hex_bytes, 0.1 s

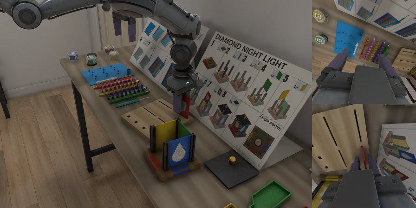R 88 541 836, 0 100 1, 77 -1 64, 27. L -130 389 1150, 0 100 0, 63 0 -77, 94. Base. Camera 592, 0 54 84, 100 0 0

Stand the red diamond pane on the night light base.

800800800800800800FF0800800800800800800000800800800
